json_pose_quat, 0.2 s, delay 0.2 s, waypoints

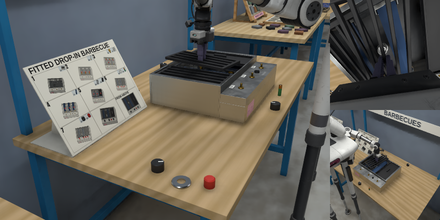R 606 -57 168, 0 1 -100, -17 -98 -1, 9. Base. Camera 84 1170 543, 45 -79 -42, -87 -49 -2
{"arm": {"position": [0.606, -0.057, 0.168], "rotation": [0.003, -0.996, 0.087, -0.001], "gripper": 0.009}, "base": [0.000, 0.000, 0.000]}

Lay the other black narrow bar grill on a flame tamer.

{"arm": {"position": [0.599, -0.111, 0.160], "rotation": [-0.001, -1.000, 0.009, 0.001], "gripper": 0.000}}
